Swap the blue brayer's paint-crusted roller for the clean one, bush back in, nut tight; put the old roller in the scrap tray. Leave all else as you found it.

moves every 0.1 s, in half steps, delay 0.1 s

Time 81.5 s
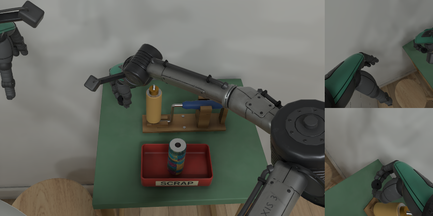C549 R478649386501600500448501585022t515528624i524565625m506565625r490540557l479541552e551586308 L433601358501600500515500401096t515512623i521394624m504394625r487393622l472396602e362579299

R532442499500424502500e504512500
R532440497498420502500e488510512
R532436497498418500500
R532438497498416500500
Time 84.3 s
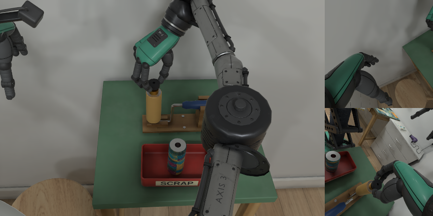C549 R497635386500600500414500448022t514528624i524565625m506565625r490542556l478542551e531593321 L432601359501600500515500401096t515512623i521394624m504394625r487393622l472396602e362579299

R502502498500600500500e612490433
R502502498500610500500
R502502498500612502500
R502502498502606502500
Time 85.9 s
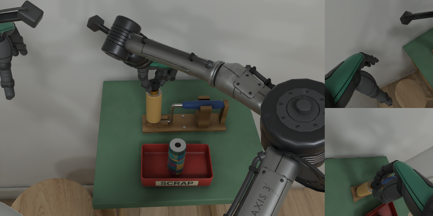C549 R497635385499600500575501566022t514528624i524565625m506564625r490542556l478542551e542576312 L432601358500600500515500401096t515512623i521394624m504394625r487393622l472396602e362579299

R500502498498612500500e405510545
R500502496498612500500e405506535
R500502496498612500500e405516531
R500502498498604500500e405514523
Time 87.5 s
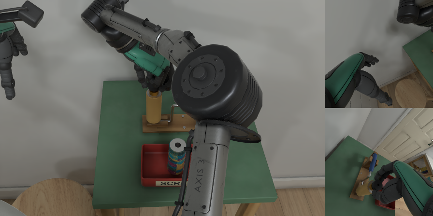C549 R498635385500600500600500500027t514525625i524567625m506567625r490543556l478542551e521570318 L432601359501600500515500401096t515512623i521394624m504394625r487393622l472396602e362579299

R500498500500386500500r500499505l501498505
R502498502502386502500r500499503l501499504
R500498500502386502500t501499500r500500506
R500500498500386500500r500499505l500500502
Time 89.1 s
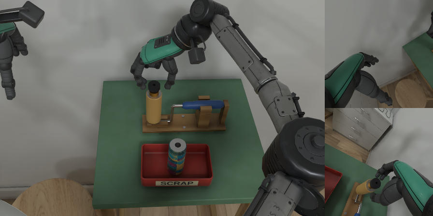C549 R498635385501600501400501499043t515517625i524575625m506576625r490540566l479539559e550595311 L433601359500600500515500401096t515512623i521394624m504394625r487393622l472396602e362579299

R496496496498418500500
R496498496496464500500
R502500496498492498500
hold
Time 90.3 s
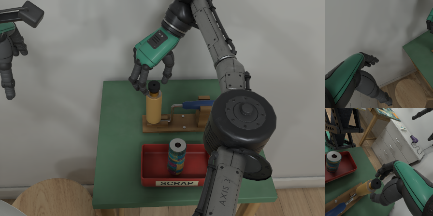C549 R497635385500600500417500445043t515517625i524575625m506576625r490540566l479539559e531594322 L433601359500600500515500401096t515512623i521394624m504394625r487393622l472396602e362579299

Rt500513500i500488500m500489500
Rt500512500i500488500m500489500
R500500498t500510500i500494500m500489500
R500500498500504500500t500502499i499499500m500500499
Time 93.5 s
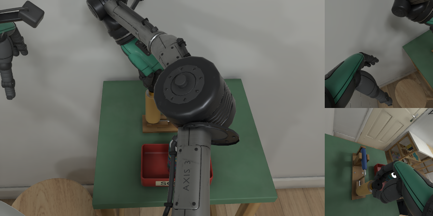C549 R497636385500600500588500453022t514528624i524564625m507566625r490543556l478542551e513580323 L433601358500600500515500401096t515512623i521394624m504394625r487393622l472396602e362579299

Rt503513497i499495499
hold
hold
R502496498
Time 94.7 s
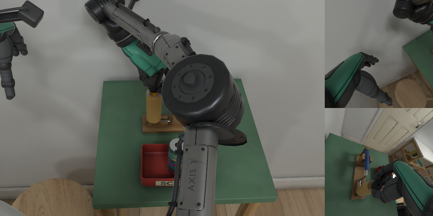C549 R497636385500600500596500471024t516527625i524565625m507567625r490543556l478542551e517577322 L432601359501600500515500401096t515512623i521394624m504394625r487393622l472396602e362579299

R502498498500388500500t499498500i500503500m500503500e587470458
R500498498500388500500t498492500i500508500m500508500r500499502l500499501
R500500500500388500500t498491499i500508500r500498506l501497503e591494449
R502498500502388502500t499493499m500504500r500498504l501498506
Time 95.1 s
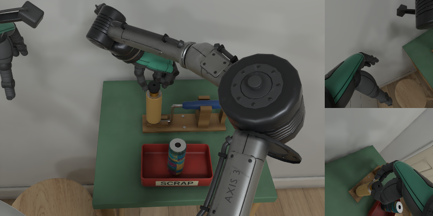C549 R497635385500600499587500550032t516523625i524569625m507572625r490543556l478542551e535571313 L432601358501600500515500401096t515512623i521394624m504394625r487393622l472396602e362579299

R502500498500388502500t500498500r500497504l500499504e597540447
R502500500500390502500i499501500r500498504l500500502
R502500502500390500500l500500502
R502500502500396502500t500501500
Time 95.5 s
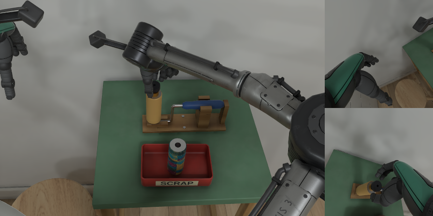C549 R497635385501600499521501598044t515517624i524575625m507576625r490539562l478540556e554577302 L433600358501600500515500401096t515512623i521394624m504394625r487393622l472396602e362579299

R502500502500404502500r500500502e531530475
R502500500500408502500r500501501l500500502
R500498502500410504500r500501501
R502500502500408504500r500501501
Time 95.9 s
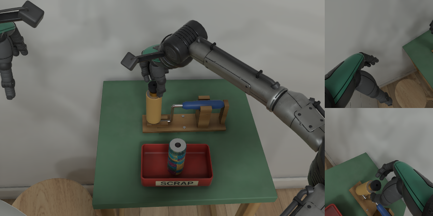C549 R497635385502600500450501586043t515518624i523576625m507576625r490539565l478540558e561584298 L433601359501600500515500401096t515512623i521394624m504394625r487393622l472396602e362579299

R502500502500402502500l501499501e475546541
R500500500498396502500
R498502500498392502500
R498496500498388502500e410504573
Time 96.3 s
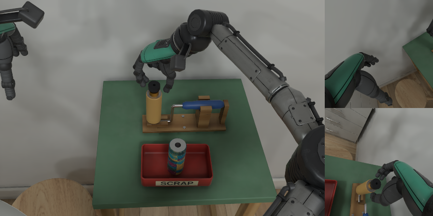C549 R498636385501600500405501532043t515518624i523576625m507576625r491540566l479539560e557592305 L433601358500600500515500401096t515512623i521394624m504394625r487393622l472396602e362579300

R498500498498388500500
R496498498498396500500
R496502498498434500500
R498500498498474500500
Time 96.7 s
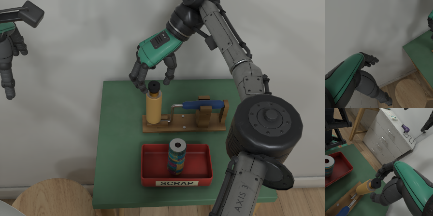C549 R498635385500600501411501453043t515518624i523576625m507576625r491540566l479539560e535593320 L433601358500600500515500401096t515512623i521394624m504394625r487393622l472396602e362579299

hold
hold
hold
hold
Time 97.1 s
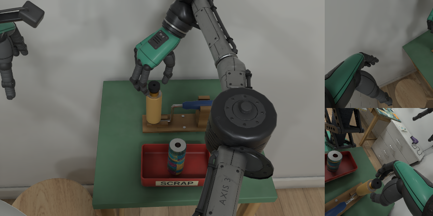C549 R498635385499600501417500444043t515518624i523576625m507576625r491540566l479539560e531593322 L433601358500600500515500401096t515512623i521394624m504394625r487393622l472396602e362579299

R498500500
R498500500
R498500500
hold
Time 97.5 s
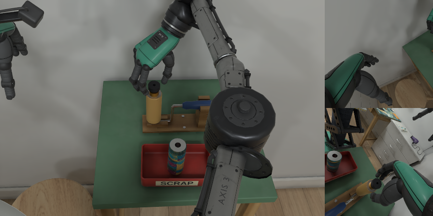C549 R497635385500600500417500444043t515518624i523576625m507576625r491540566l479539560e530593322 L433601359500600500515500401096t515512623i521394624m504394625r487393622l472396602e362579299

hold
R502498496t500503500i500497500m500497500
R502498492t500508500i500492500m500492500
Rt500512500i500488500m500488500
Rt500511500i500488500m500488500
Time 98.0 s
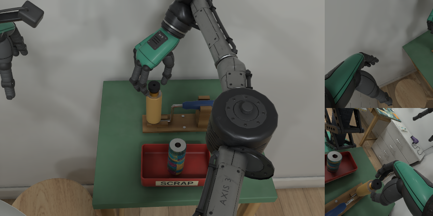C549 R497635384500600500417500444037t515521624i523572625m507572625r491540566l479539560e532593321 L432601359501600500515500401096t515512623i521394624m504394625r487393622l472396602e362579299

Rt500505500i500498500m500499500
R500500500500506500500t500503499i500500499m500500499l500500499
R500502500500528500500t501509497i499498499m499498498r500500497l500500497
R502500500500554500500t501511496i499495498m499495497e567494468
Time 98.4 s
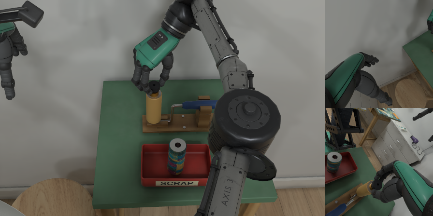C549 R497635384500600500416500445025t515527625i524566626m507566625r491540566l479539560e532593321 L432601359501600500515500401096t515512623i521394624m504394625r487393622l472396602e362579299

R502498500500580500500t502509497i499496499m500495498r500500497l501500497
R500498500500598500500t502509498i500496499r499500497l501501497
R500498500500606502500e588494432
R502498502500608502500t502511498i499495499m500494499r500500497l500500498
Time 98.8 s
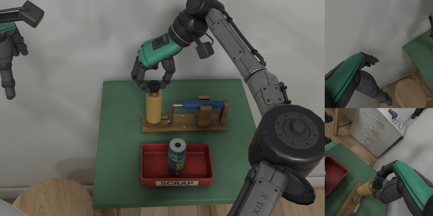C549 R497636385501600500400501496022t515528624i523565625m506566624r490540562l479539556e549593311 L433601359501600500515500401096t515512623i521394624m504394625r487393622l472396602e362579299

R500498502502604502500r500501497l500500498
R500500502502600500500e539482453
R500500500502596500500i499494498m499493497r500501498l500501498
R502500500502594500500
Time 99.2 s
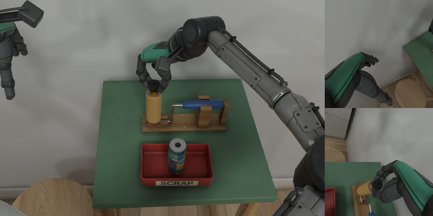C549 R497636385500600499425501567022t515528624i523565625m507566625r490541559l479540553e561590300 L432601358501600500515500401096t515512623i521394624m504394625r487393622l472396602e362579299

R502500502500596500500m499493498r500501498
R502498504500600500500e478472517
R500498502500604500500t500511497l500501499
R500498502500606500500m500494498r499501499
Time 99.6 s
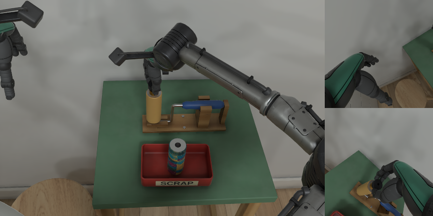C549 R497636385500600499487501599022t516528624i523565625m506565625r490542557l479540552e560585299 L432601358501600500515500401096t515512623i521394624m504394625r487393622l472396602e362579299

R500498500500606500500e433468552
R500498500500608498500
R500498498500608498500
R500500498500606498500e413492550
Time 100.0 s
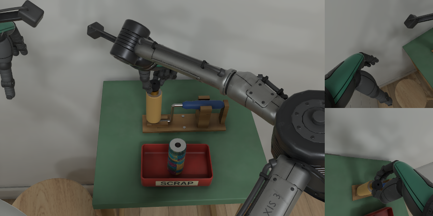C549 R497635385499600500561501579022t515528624i523564625m506565625r490542556l478541551e547579310 L432600359500600500515500401096t515512623i521394624m504394625r487393622l472396602e362579299

R500500500500606500500
R500500500500606500500e409496539
R500500498498606500500e405496533
R500498498498606500500i500496500r500501500e407504527
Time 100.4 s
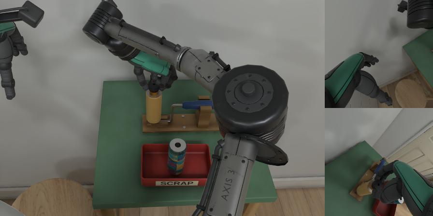C549 R497636385499600500599500512022t514527624i523564624m506565625r490542556l478541551e529579319 L433601359500600500515500401096t515512623i521394624m504394625r487393622l472396602e362579299

R498498500500586500500e428514518
R498498500500544500500
R500498498500512500500
Rt501508498i499497499m500496498
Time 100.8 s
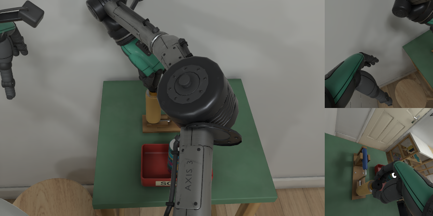C549 R497636385500600500589500454022t514528624i524564625m506565625r490543556l478541551e514580323 L432601359501600500515500401096t515512623i521394624m504394625r487393622l472396602e362579299

hold
hold
R500498500500494500500t501504499i500498499m500497499
R500498500500482500500t500501500i500499500m500499500
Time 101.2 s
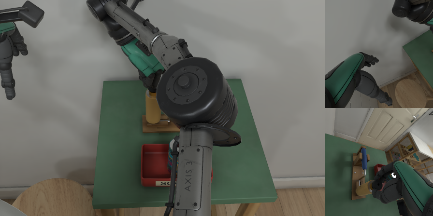C549 R497636385500600500589500454022t514528624i524564625m506566625r490543556l478541551e514580323 L433601359500600500515500401096t515512623i521394624m504394625r487393622l472396602e362579299

R500498500500446500500t500499500i500501500m500501500e536470485 Le500500502
R502498500502410500500t499499500i500501500m500502500
R502498498500392500500t499498500i500502500m500503500e579460464
R502498498500388500500t499498500i500503500m500503500
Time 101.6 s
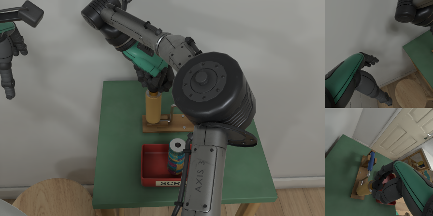C549 R497636385500600500600500490026t515526624i524566625m506567625r490543556l478541551e522575320 L432601359501600500515500401096t515512623i521394624m504394625r487393622l472396602e362579299

R502498500500390500500t500492500i500509500m500507500r500499502l500499502e589482454
R500500500500390500500t500492500i500509500m500507500r500498506l501498505
R500500500500388500500t500493500r500499504l500499504e593508445
R502498500500388502500t500498500r500497504
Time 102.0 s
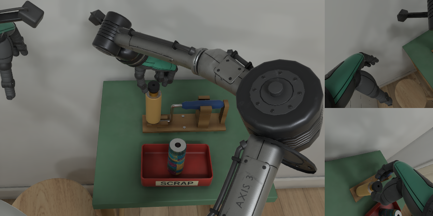C549 R497636385500600499574500567040t515519624i524574625m506574625r490542559l478540553e540572311 L433601359501600500515500401096t515512623i521394624m504394625r487393622l472396602e362579300

R502498500500390502500r500498504l500500502
R502500500500392502500t501501500e567536452
R502502502502398502500
R502500502502406502500t500501500r500501501l501500502
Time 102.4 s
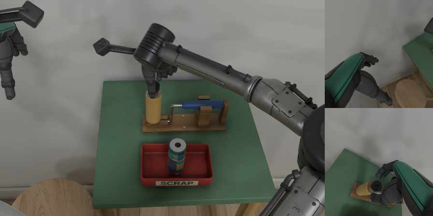C549 R497636385501600499500501600044t515517624i524576625m506576625r490539564l478540557e557577300 L433601358500600500515500401096t515512623i521394624m504394625r487393622l472396602e362579299

R502500500500410502500r500501501
R502498502498412502500r500501501
R502500502498410502500l500500501
R502500502498404502500e479558537
